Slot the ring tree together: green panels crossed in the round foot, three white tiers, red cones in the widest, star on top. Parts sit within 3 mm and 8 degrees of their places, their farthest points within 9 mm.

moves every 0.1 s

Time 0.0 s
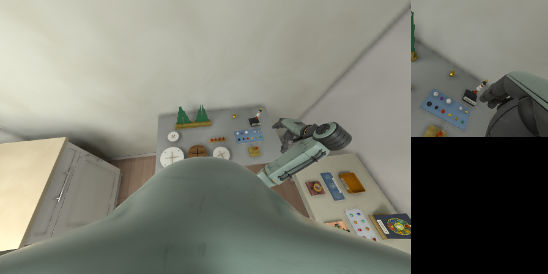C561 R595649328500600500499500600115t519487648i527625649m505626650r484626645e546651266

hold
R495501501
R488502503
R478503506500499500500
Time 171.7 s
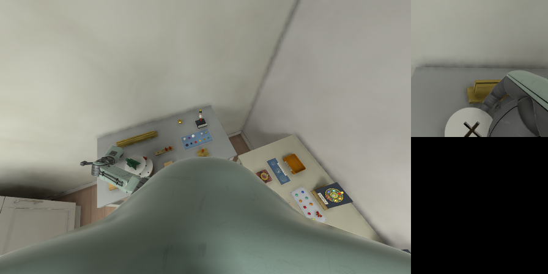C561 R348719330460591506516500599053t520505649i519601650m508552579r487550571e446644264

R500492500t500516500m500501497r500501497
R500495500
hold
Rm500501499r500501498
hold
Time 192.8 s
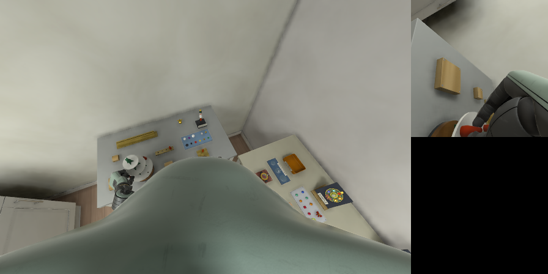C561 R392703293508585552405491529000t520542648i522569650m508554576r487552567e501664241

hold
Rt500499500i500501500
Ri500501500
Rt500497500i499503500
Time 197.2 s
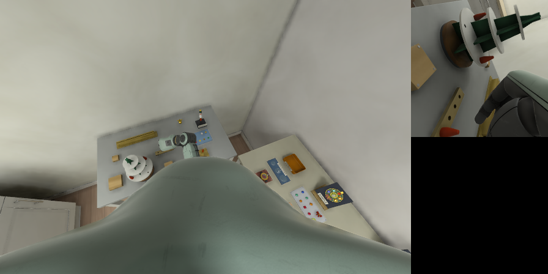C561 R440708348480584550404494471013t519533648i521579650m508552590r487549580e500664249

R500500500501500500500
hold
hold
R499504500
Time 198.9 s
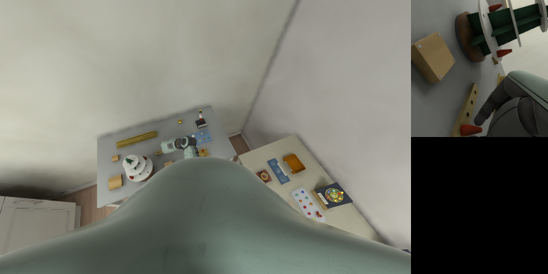C561 R439719349480584551404494471007t519537648i521574650m508552590r487549580e500664250

Rt500503500i501495500
Rt500503500i501495500
Rt500503500i501495500
Rt500503500i500495500
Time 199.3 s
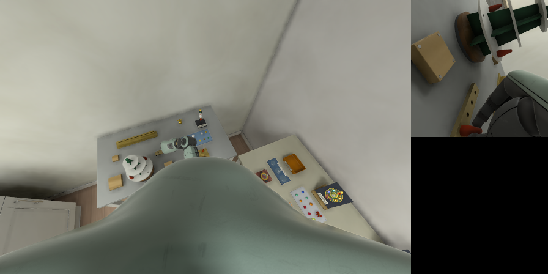C561 R439719349480584551404494471001t520540648i522569651m508552590r487549580e500664250

Rt500499500i500499500
Rt500503499i500496498m500500499r500500499
Rt501507498i502492497m500500496r500500497
Rt501510497i502491497r500500496
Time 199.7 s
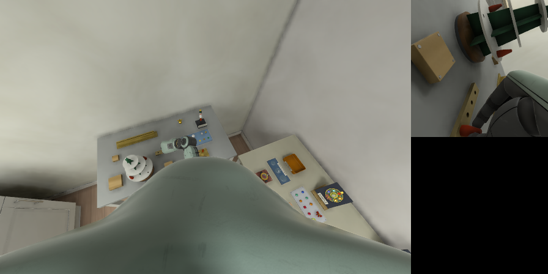C561 R439719349480584551404494471000t520541648i522568650m508553587r487549578e500664250

R500499501m500500496r500500496
R500497501i501491497m500500496r500500497
R500494500m500500496r500500497
R500492500m500500496r500500497
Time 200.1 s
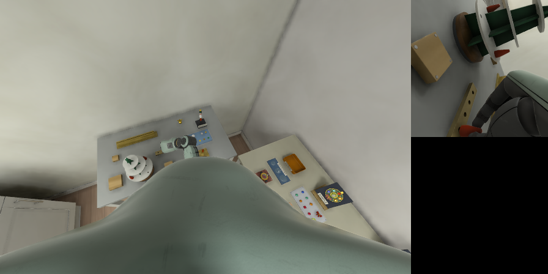C561 R439717349480584551404494471000t519542648i522568650m508553582r487549573e500664250

R500492500m500500496r500501497
R500491500m500500496r500501497
R500493500
Rm500501497r500501497
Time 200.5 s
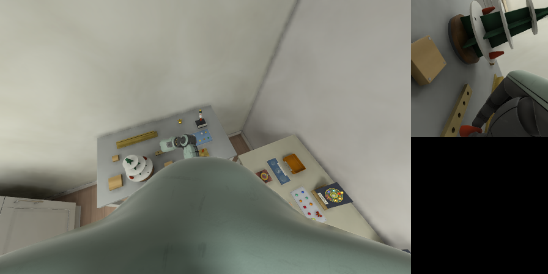C561 R439714349480584551404494471000t519542648i522568650m508553578r487550570e500664250

hold
hold
R502498496501496501500r499501499
R505496492503492503500
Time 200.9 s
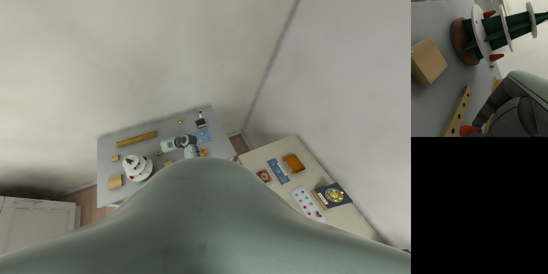C561 R440714348477583551406494467000t519542648i522568650m508554576r486551568e501664249

R506494488504488504500
R504492483505485504500
R500490479505484504500
R495488474505484504500
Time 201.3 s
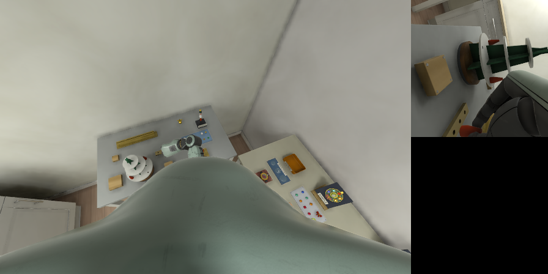C561 R440709339460577550416491446000t519542648i522568650m508554576r486551567e501664247

R489485469505484505500
R484482465505484505500
R481481463504484504500
R480481463504484505500
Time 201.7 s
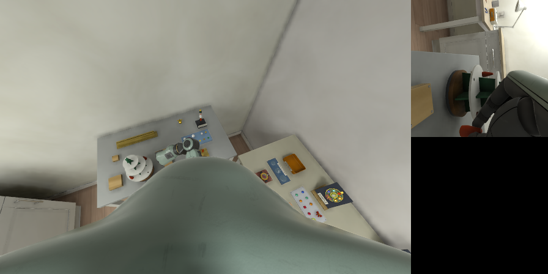C561 R432701324444570544432491427000t519542648i522568650m508554576r486551567e502664241

R481483463505484505500
R481484463505484505500
R482491462504486504500
R483499463503488504500
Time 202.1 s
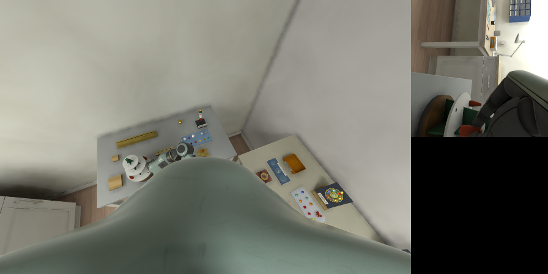C561 R424696307431563535450493414000t519542648i522568650m508554576r486551567e504664235

R484506471502491503500
R485510482502494502500
R487512493
R490511501
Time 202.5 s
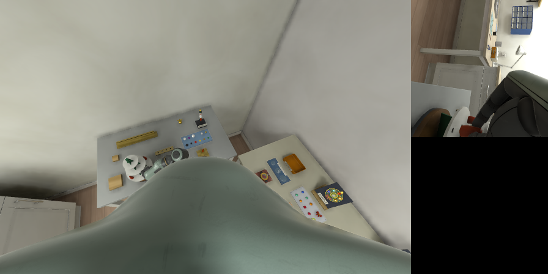C561 R417700300427560532456495410000t519542648i522568650m508554576r486551567e506664233

R495506503499499501500t502509498
hold
R500500500500500500500
hold
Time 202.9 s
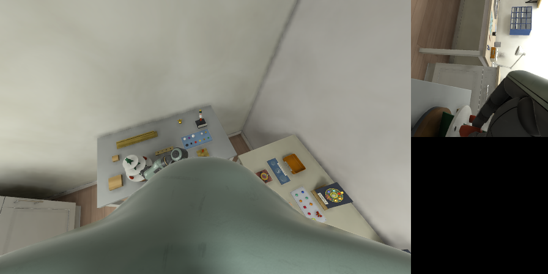C561 R416701300426560531457494410000t519542648i522568650m508554576r486551567e506664234

hold
R500501500
R500503499501500501500
R500505499
R501505500
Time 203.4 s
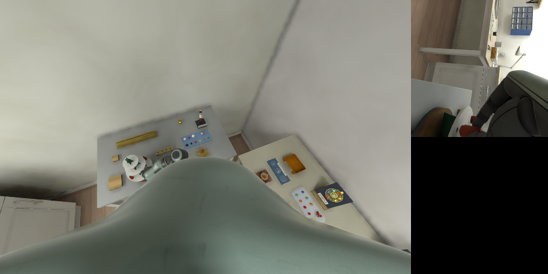C561 R416702300426559531457494410000t519542648i522568650m508554576r486551567e506664234

R501503500
R502501499
R502500499
R501499500500500499500
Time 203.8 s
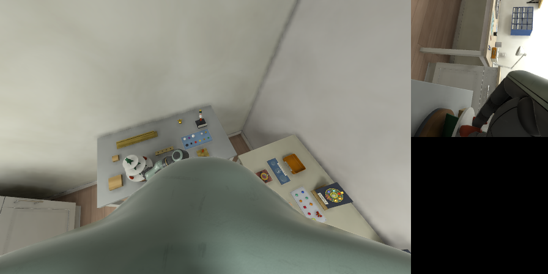C561 R417703300426559531457494410000t519542648i522568650m508554576r486551567e506664233

R499498501497500494500
R496498502494500488500
R494498503493500486500
R494498503493500486500
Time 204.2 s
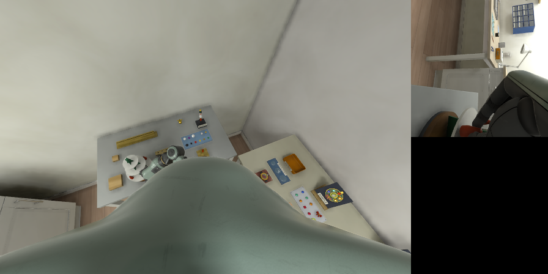C561 R416703300435571527456494410000t519542648i522568650m508554576r486551567e504664239

R494498503492500486500
R494498503493500487500
R496499502496500492500t503509497i501492497
R498500500498500497500
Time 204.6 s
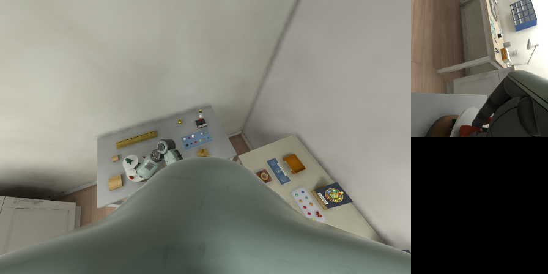C561 R414702301449584520455494411000t519542648i522568650m508554576r486551567e499664247

R500500500
hold
R500500500
R500502500500500501500
